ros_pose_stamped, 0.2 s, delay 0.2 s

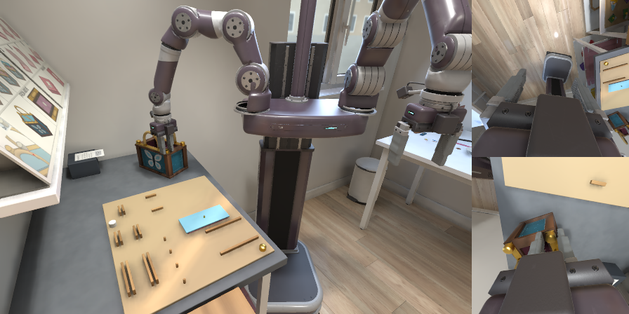R -7 -529 140, 1 0 -100, 77 -64 0, 29. L 426 163 325, 0 0 -100, 0 -100 0, 94. Base. Camera 923 -259 578, -89 2 -45, 1 100 1
right_pose: {position: {x: -0.0075, y: -0.5290, z: 0.1395}, orientation: {x: -0.906, y: -0.424, z: -0.004, w: 0.001}}
right_gripper: {position: 0.0291}
left_pose: {position: {x: 0.4257, y: 0.1632, z: 0.3249}, orientation: {x: -1.000, y: 0.000, z: 0.001, w: 0.001}}
left_gripper: {position: 0.0940}
base: {forward: 0.0000, left: 0.0000, turn_left: 0.000}

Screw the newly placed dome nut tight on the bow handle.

right_pose: {position: {x: -0.0079, y: -0.5293, z: 0.1396}, orientation: {x: -0.972, y: -0.234, z: 0.000, w: -0.002}}
right_gripper: {position: 0.0181}
left_pose: {position: {x: 0.4258, y: 0.1632, z: 0.3249}, orientation: {x: -1.000, y: 0.000, z: 0.001, w: 0.000}}
base: {forward: 0.0000, left: 0.0001, turn_left: 0.000}
